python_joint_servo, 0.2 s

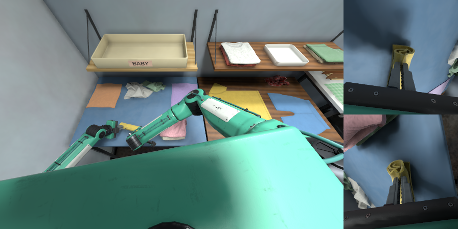R joints 59 -7 -118 85 29 -85 47, 440 117 49, 53 -13 -84, -76 36 -54, 4. L joints 4 46 -34 102 41 -45 -82, 512 284 49, 46 -31 -83, 78 -31 54, 4. Torso joints 793. Base. Camera 120 -10 807, 49 -9 -87, -18 -98 0
right.servo_j([1.022, -0.116, -2.056, 1.481, 0.511, -1.491, 0.816])
right.gripper.move(0.004)
left.servo_j([0.063, 0.808, -0.589, 1.788, 0.722, -0.790, -1.423])
left.gripper.move(0.004)
torso.move(0.793)
base.move(0.000, 0.000, 0.000)

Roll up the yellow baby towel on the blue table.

right.servo_j([0.998, -0.169, -2.107, 1.446, 0.461, -1.559, 0.858])
right.gripper.move(0.005)
left.servo_j([-0.025, 0.823, -0.556, 1.793, 0.685, -0.636, -1.429])
left.gripper.move(0.005)
